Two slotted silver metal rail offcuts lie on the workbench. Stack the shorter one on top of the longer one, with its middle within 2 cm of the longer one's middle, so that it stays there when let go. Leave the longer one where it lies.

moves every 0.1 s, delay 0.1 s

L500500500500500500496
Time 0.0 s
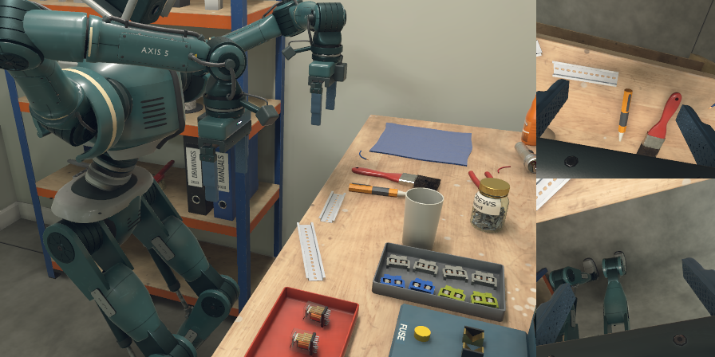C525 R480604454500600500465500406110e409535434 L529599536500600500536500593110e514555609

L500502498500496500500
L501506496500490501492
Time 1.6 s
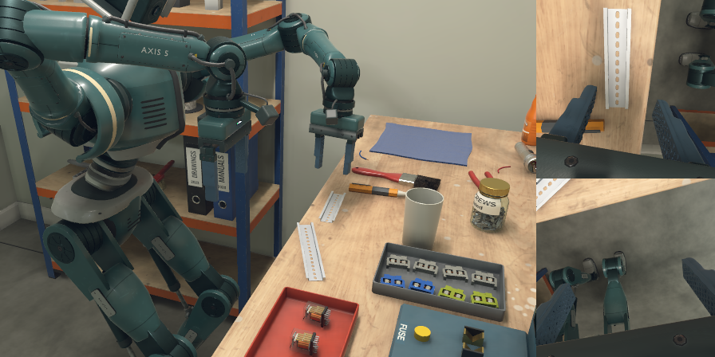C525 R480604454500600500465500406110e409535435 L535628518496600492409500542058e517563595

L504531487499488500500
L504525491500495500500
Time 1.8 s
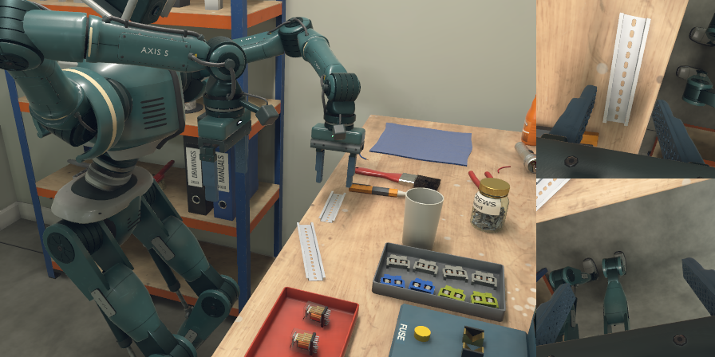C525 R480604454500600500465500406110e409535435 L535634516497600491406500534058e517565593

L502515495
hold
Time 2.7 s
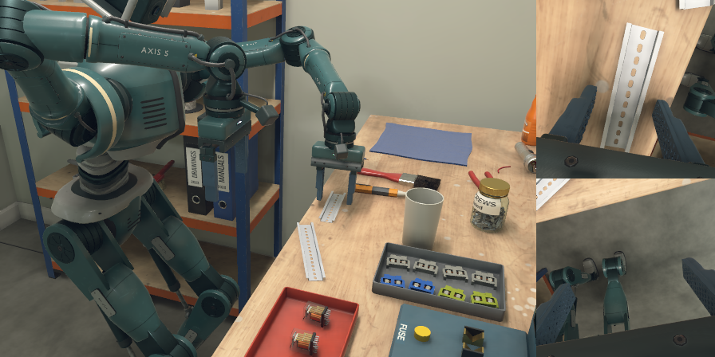C525 R480604454500600500465500406110e409535435 L535642513497599490405500531058e518570589

L499508500
hold
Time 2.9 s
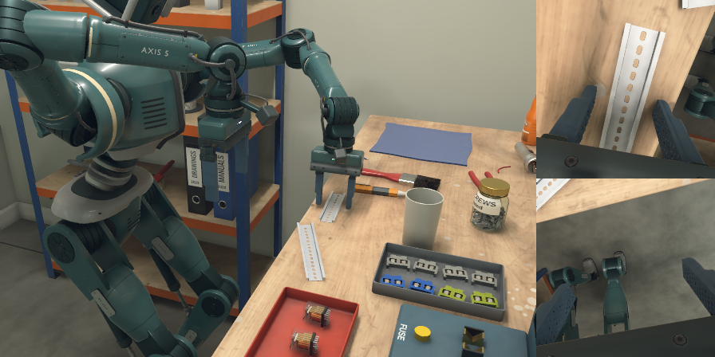C525 R480604454500600500465500406110e409535435 L535645513497599490405500531058e518571589

hold
hold
L500499500500500500460
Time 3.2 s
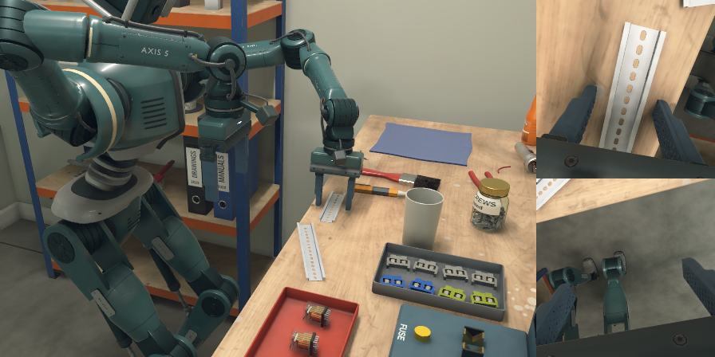C525 R480604454500600500465500406110e409535434 L535645513497599490405500531058e518571589

L500500500500500500460
L500500500500500500460
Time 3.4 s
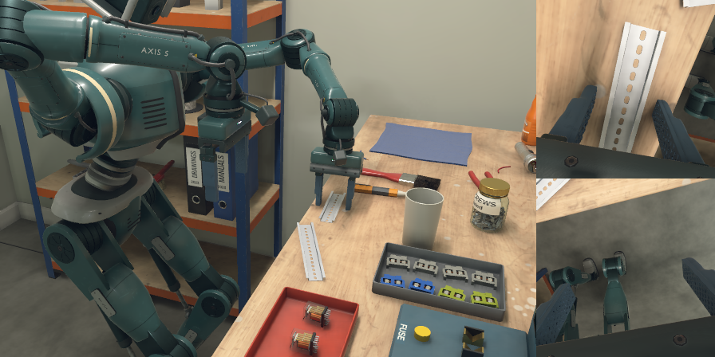C525 R480604454500600500465500406110e409535434 L535645513497599490405500531049e518571589

L500500500500500500460
L500500500500500500460
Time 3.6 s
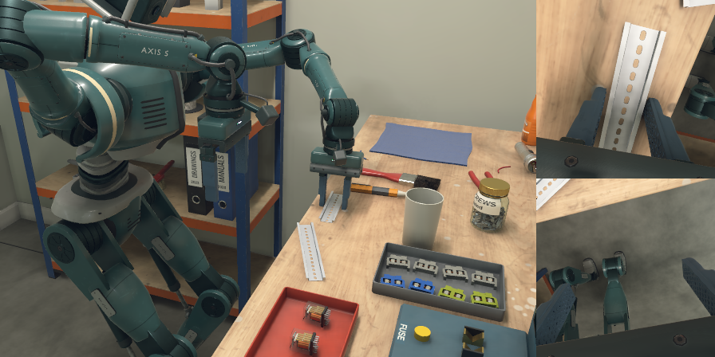C525 R480604454500600500465500406110e409535435 L535645513497599490405500531035e518571589

hold
hold
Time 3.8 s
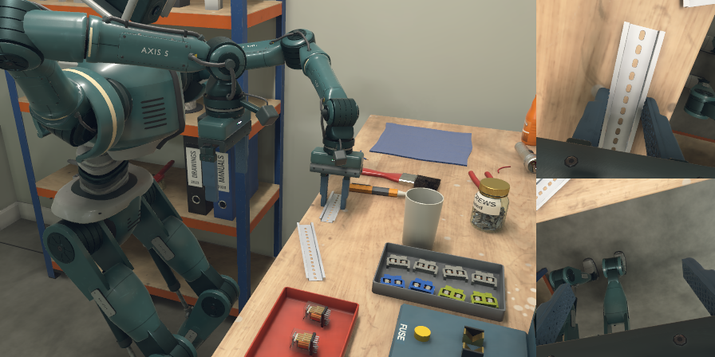C525 R480604454500600500465500406110e409535435 L535645513497599490405500531034e518571589

hold
L499490497
L498479492
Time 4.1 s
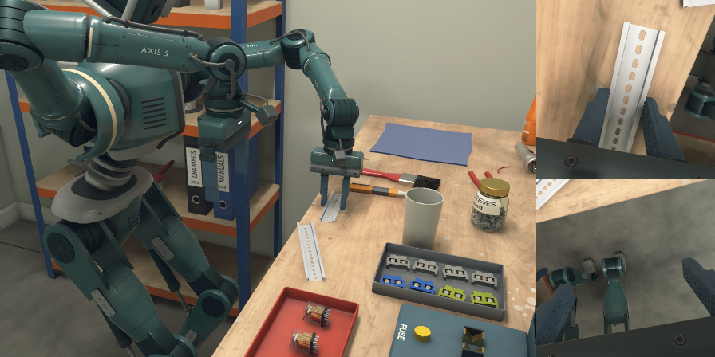C525 R481604454500600500465500406110e409535434 L535644513497599490405500531034e518571589

L495470483500498500500
L491468475500496500500
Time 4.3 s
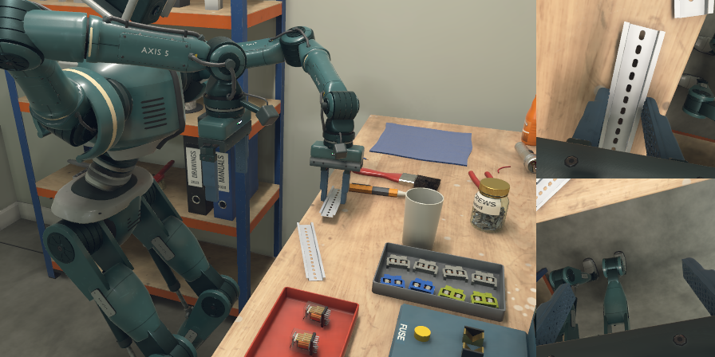C525 R480604454500600500465500406110e409535434 L534638510497599490405500530034e517568587

L487474465500494500500
L484485458500492500500
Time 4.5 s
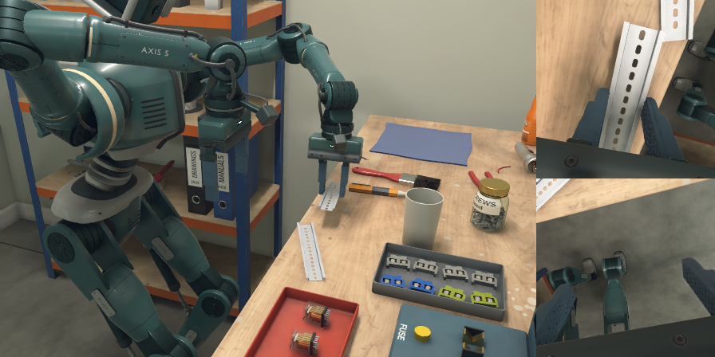C525 R480604454500600500465500406110e409535435 L531631503497599490403500526034e515566581

L484494454500490500500e484498456
L484499453500490500500
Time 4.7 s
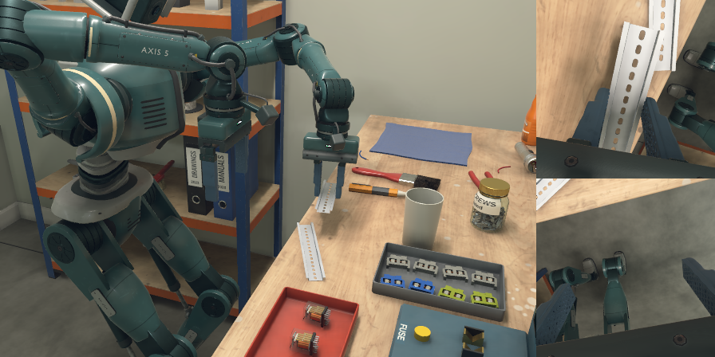C525 R481604454500600500465500406110e409535435 L527630493498599490402499519034e512566571

L484502454500490499500
L483507456499490499500
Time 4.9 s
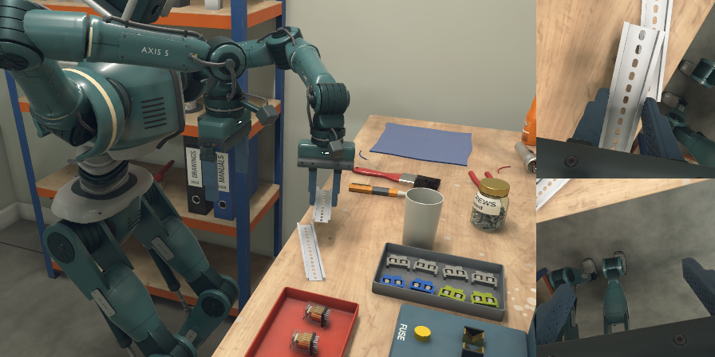C525 R480604454500600500465500406110e409535435 L524630483498600491401500512034e507567561

L486514462499493499500
L490520470500495500500
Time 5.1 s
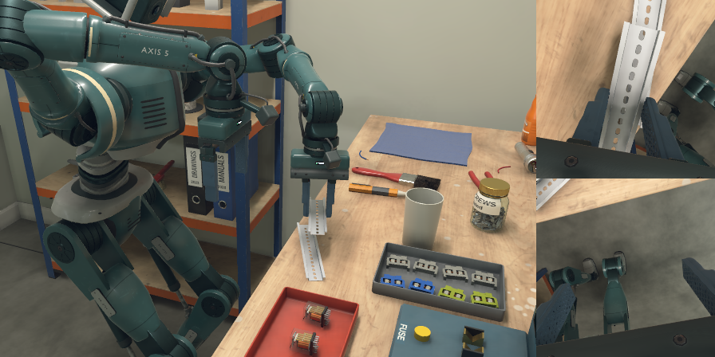C525 R480604454500600500465500406110e409535435 L521632476499599490400500507034e505569557

L494521480
L496519489
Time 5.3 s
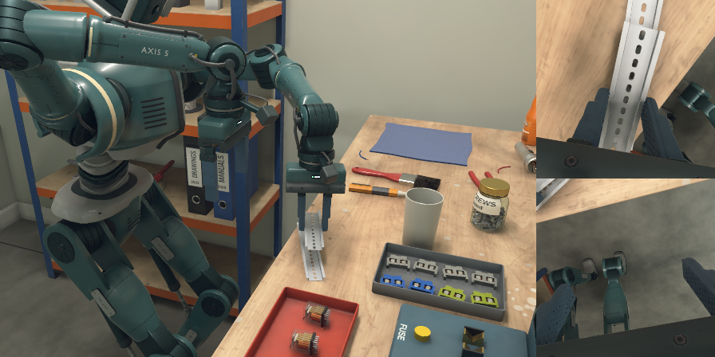C525 R480604454500600500465500406110e409535434 L519637470499600490400499504034e500573549

L499511496499500499500
hold
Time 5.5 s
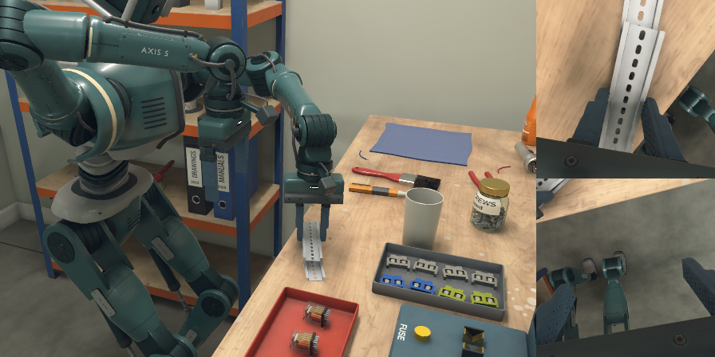C525 R480604454500600500465500406110e409535435 L518640469499600490400500503034e498577546

hold
hold
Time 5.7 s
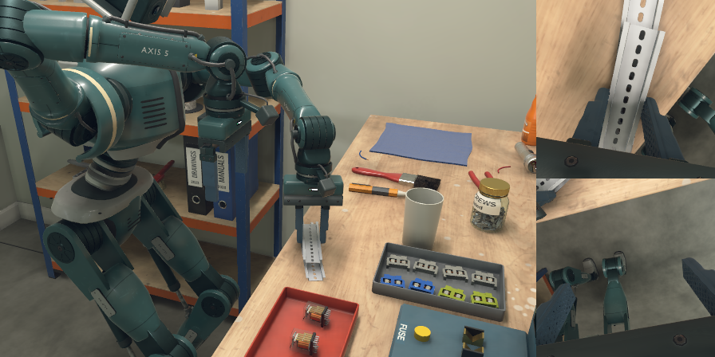C525 R480604454500600500465500406110e409535434 L518640469500599490400500503034e498577546

L500500500
L499501500
L498503499
L499505499
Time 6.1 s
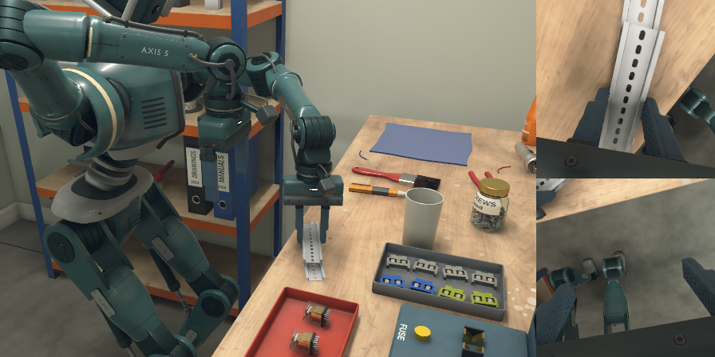C525 R480604454500600500465500406110e409535434 L518641469500599490400500503034e498577546

L500506500
L500506501
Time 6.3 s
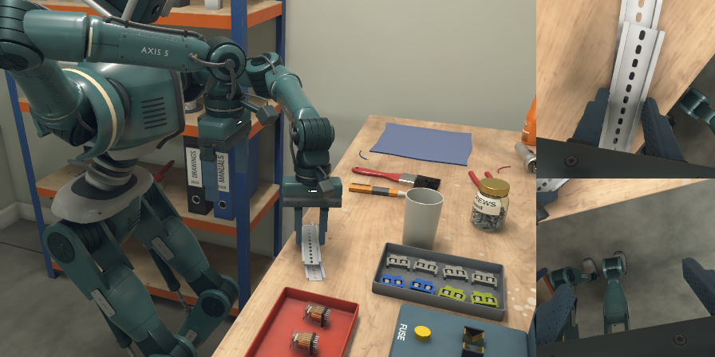C525 R480604454500600500465500406110e409535434 L518642468500599490400500503034e498578546

L500506500
L500505500
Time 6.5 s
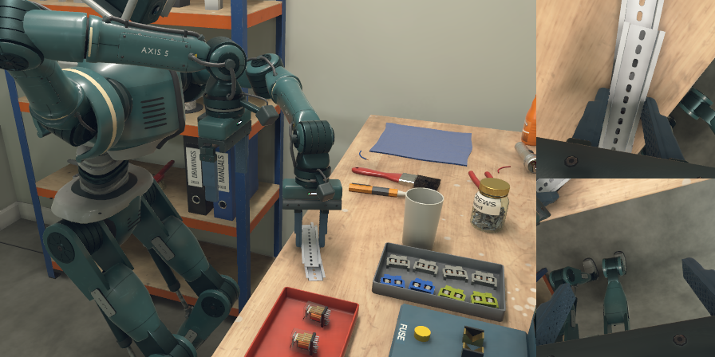C525 R480604454500600500465500406110e409535434 L518643468500599490400500503034e498578546

L500500500
hold
